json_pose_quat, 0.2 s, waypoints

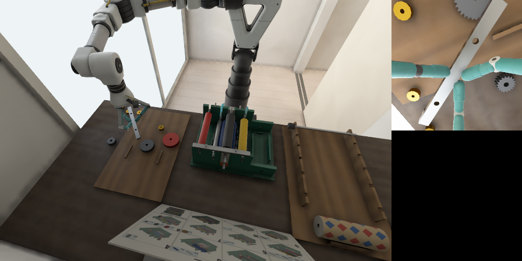R 569 -438 56, 0 -2 -100, 59 -81 2, 14, tips 0 -16 166, 9 8 165, -8 8 165. Base. Camera 1005 -40 644, -61 -17 -77, -22 97 -4
{"arm": {"position": [0.569, -0.438, 0.056], "rotation": [0.009, 0.951, 0.309, 0.000], "gripper": 0.014, "thumb": [0.000, -0.016, 0.166], "index": [0.009, 0.008, 0.165], "middle": [-0.008, 0.008, 0.165]}, "base": [0.000, 0.000, 0.000]}

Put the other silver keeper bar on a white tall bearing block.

{"arm": {"position": [0.544, -0.358, 0.076], "rotation": [0.007, 0.917, 0.399, -0.006], "gripper": 0.000, "thumb": [0.000, -0.010, 0.163], "index": [0.008, 0.005, 0.163], "middle": [-0.007, 0.004, 0.163]}}
